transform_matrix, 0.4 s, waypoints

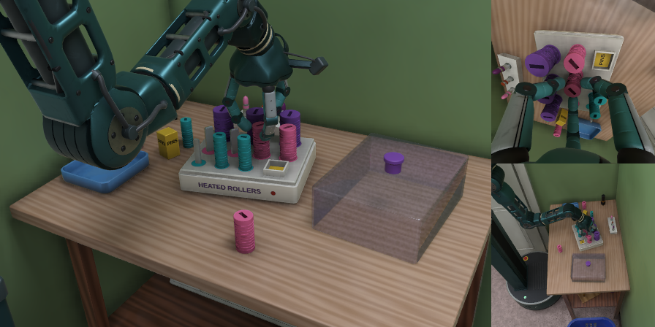R 511 -41 902, 11 9 -99, -95 31 -8, 30, tips 0 -24 152, 19 11 153, -21 12 152. Camera -260 -420 1309, 77 41 -49, 44 -89 -5
matrix: -0.299 -0.948 0.111 0.511 -0.946 0.310 0.092 -0.041 -0.122 -0.077 -0.990 0.902; gripper: 0.030; thumb: 0.000 -0.024 0.152; index: 0.019 0.011 0.153; middle: -0.021 0.012 0.152

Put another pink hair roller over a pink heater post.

matrix: -0.299 -0.948 0.111 0.512 -0.946 0.309 0.093 -0.026 -0.122 -0.078 -0.989 0.933; gripper: 0.037; thumb: 0.000 -0.026 0.152; index: 0.023 0.013 0.153; middle: -0.022 0.013 0.152
